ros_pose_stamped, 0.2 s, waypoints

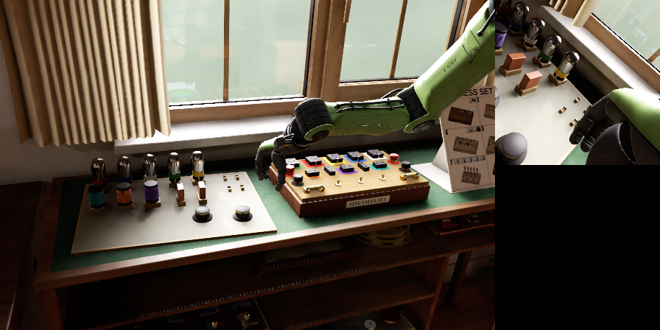R 386 -461 104, 0 -6 -100, 25 -97 6, 44, tips 15 17 125, 23 76 125, 6 77 126, -10 40 66. Base. Camera 737 379 569, -29 -86 -43, -95 31 3
pose: {position: {x: 0.3863, y: -0.4611, z: 0.1040}, orientation: {x: 0.991, y: 0.126, z: -0.005, w: 0.032}}
gripper: {position: 0.0443}
thumb: {thumb_x: 0.0146, thumb_y: 0.0172, thumb_z: 0.1246}
index: {index_x: 0.0235, index_y: 0.0762, index_z: 0.1254}
middle: {middle_x: 0.0063, middle_y: 0.0768, middle_z: 0.1256}
ring: {ring_x: -0.0096, ring_y: 0.0399, ring_z: 0.0657}
base: {forward: 0.0000, left: 0.0000, turn_left: 0.000}

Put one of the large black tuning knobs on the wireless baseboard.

pose: {position: {x: 0.4370, y: -0.4672, z: 0.0940}, orientation: {x: 0.980, y: 0.198, z: 0.002, w: 0.028}}
gripper: {position: 0.0440}
thumb: {thumb_x: 0.0147, thumb_y: 0.0177, thumb_z: 0.1245}
index: {index_x: 0.0237, index_y: 0.0757, index_z: 0.1256}
middle: {middle_x: 0.0062, middle_y: 0.0760, middle_z: 0.1256}
ring: {ring_x: -0.0097, ring_y: 0.0399, ring_z: 0.0658}
base: {forward: -0.0003, left: 0.0000, turn_left: 0.000}
